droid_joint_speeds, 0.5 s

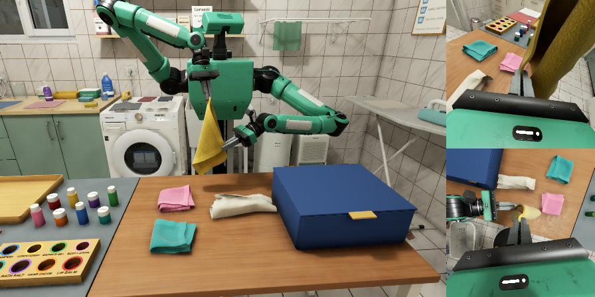R joints 150 29 -121 127 -67 54 60, 452 -63 1183, 38 18 -91, 43 -90 0, 3. L joints 53 46 -69 126 -121 32 9, 497 -6 992, 32 -87 -38, -94 -35 2, 3. Torso joints 631. Base. Camera 1455 -65 1391, -92 5 -39, 6 100 0

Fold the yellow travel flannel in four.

[0.00, 0.00, 0.00, 0.00, 0.00, 0.00, 0.00, 0.97, 0.00, 0.00, 0.00, 0.00, 0.00, 0.00, 0.00, 0.97, 0.000, 0.000, 0.000, 0.000]
